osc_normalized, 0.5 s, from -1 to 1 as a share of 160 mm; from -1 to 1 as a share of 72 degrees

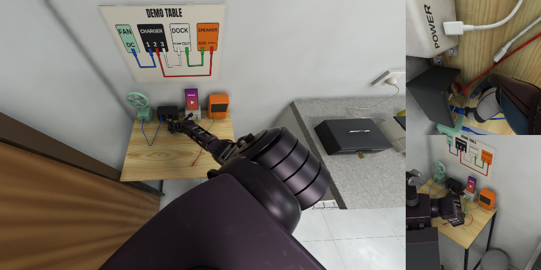R 594 -214 884, 98 19 -4, -5 7 -100, 11, tips 12 23 104, 12 56 105, 5 37 62, -8 34 56, -18 33 50. Base. Head -42 60. Camera 100 -46 1560, 37 -33 -87, -67 -74 0

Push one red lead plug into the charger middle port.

[-0.225, 0.137, 0.239, 0.000, 0.000, 0.000, 0.70, 0.000, 0.000, 0.000, 0.012, -0.034, 0.002, 0.000, 0.000, 0.000, 0.000, 0.000, 0.000, 0.000, 0.000, 0.000, 0.000, 0.000, 0.000, 0.000, 0.000]
